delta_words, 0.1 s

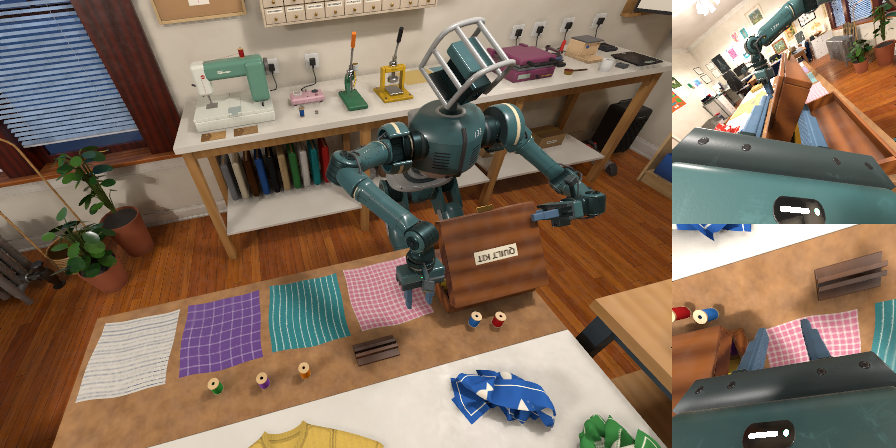R 177 743 463, 5 98 -21, -97 0 -23, 46. L 524 651 671, -97 0 -23, -17 67 72, 40. Base. Camera 864, -4 69 72, 100 6 0

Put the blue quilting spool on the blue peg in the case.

R right 0 L left 4 down 17 away 19 tipnear 7 tipright 2 close 1 B500500500
